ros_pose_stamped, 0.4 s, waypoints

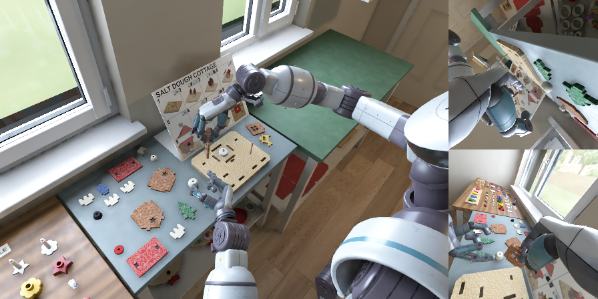R 722 34 179, -5 23 -97, 50 85 18, 1, tips 24 50 152, 28 73 154, 5 70 152. L 646 146 104, 100 7 2, -7 96 27, 41, tips 25 -27 136, 30 -122 155, 9 -55 79. Base. Camera 226 533 926, 42 -50 -75, -72 -69 6
right_pose: {position: {x: 0.7225, y: 0.0340, z: 0.1791}, orientation: {x: -0.256, y: -0.959, z: -0.106, w: 0.056}}
right_gripper: {position: 0.0009}
right_thumb: {thumb_x: 0.0237, thumb_y: 0.0498, thumb_z: 0.1519}
right_index: {index_x: 0.0277, index_y: 0.0725, index_z: 0.1538}
right_middle: {middle_x: 0.0053, middle_y: 0.0698, middle_z: 0.1523}
left_pose: {position: {x: 0.6463, y: 0.1462, z: 0.1037}, orientation: {x: 0.070, y: 0.698, z: 0.121, w: 0.703}}
left_gripper: {position: 0.0414}
left_thumb: {thumb_x: 0.0248, thumb_y: -0.0269, thumb_z: 0.1361}
left_index: {index_x: 0.0299, index_y: -0.1225, index_z: 0.1545}
left_middle: {middle_x: 0.0085, middle_y: -0.0551, middle_z: 0.0788}
base: {forward: 0.0000, left: 0.0000, turn_left: 0.000}

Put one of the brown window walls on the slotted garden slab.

right_pose: {position: {x: 0.7304, y: 0.0029, z: 0.1825}, orientation: {x: -0.107, y: -0.988, z: -0.100, w: 0.049}}
right_gripper: {position: 0.0000}
right_thumb: {thumb_x: 0.0266, thumb_y: 0.0808, thumb_z: 0.1378}
right_index: {index_x: 0.0293, index_y: 0.0504, index_z: 0.1439}
right_middle: {middle_x: 0.0063, middle_y: 0.0598, middle_z: 0.1473}
left_pose: {position: {x: 0.6470, y: 0.1460, z: 0.1041}, orientation: {x: 0.067, y: 0.701, z: 0.119, w: 0.700}}
left_gripper: {position: 0.0404}
left_thumb: {thumb_x: 0.0248, thumb_y: -0.0267, thumb_z: 0.1361}
left_index: {index_x: 0.0300, index_y: -0.1227, index_z: 0.1545}
left_middle: {middle_x: 0.0085, middle_y: -0.0551, middle_z: 0.0787}
base: {forward: 0.0004, left: -0.0003, turn_left: 0.000}
